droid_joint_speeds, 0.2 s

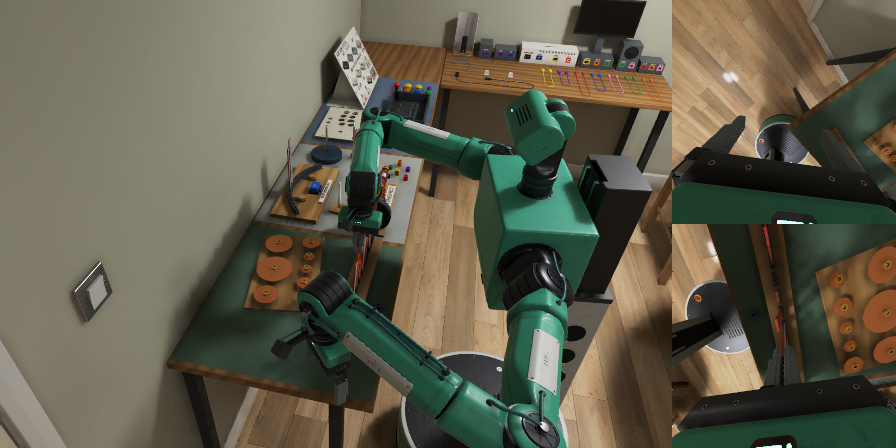R joints 95 26 -86 115 -84 93 9, 465 -37 180, 1 0 -100, 99 -16 1, 3. L joints 120 74 -101 106 103 -105 66, 499 457 284, 0 0 -100, 55 -84 0, 110. Torso joints 574. Base. Camera 424 1045 1116, 8 -78 -62, -99 -10 1

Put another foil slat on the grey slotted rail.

[0.12, -0.01, 0.11, -0.06, 0.17, 0.11, 0.01, 0.99, 0.00, 0.00, 0.00, 0.00, 0.00, 0.00, 0.00, 0.00, 0.000, 0.000, 0.000, 0.00]
